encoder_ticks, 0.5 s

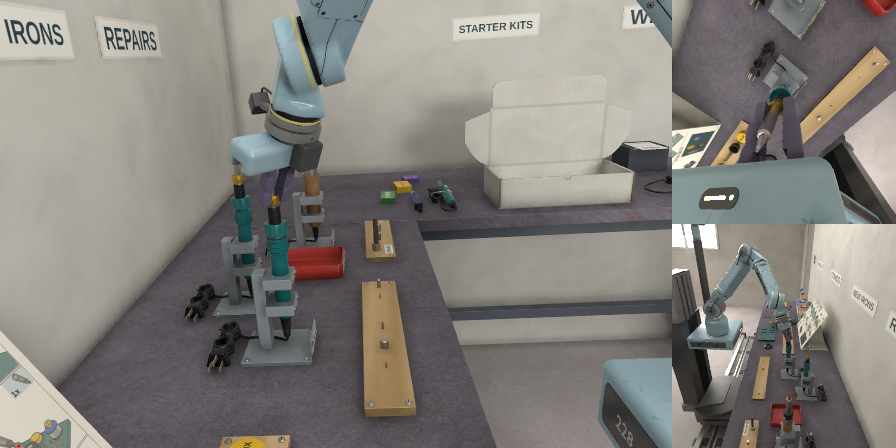R joints 3 34 -40 107 36 30 143, 529 -308 236, 32 -28 -91, -65 -76 0, 16. Torso joints 482. Base. Camera 411 347 404, 6 -95 -31, -100 -4 -7
2084,2429,1590,3268,2461,2394,3672,16,482,0,0,2048

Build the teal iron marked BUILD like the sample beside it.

2065,2437,1567,3267,2457,2398,3706,26,482,0,0,2048
